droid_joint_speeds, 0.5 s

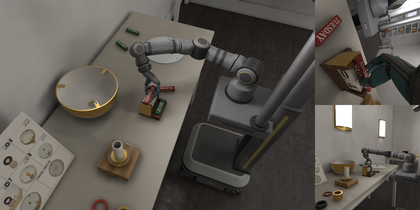R joints 14 85 96 55 -44 105 -139, 473 229 886, 3 49 -87, -100 1 -3, 20, tips 12 22 105, 18 54 105, 3 54 105. Torso joints 467. Base. Camera 228 927 1759, 17 -59 -79, -94 -34 5

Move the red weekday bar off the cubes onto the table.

[-0.03, -0.06, 0.11, -0.06, 0.00, 0.10, 0.07, 0.52, 0.000, -0.018, 0.001, 0.000, 0.022, 0.000, 0.000, 0.022, 0.000, 0.001, 0.000, 0.000, 0.000]
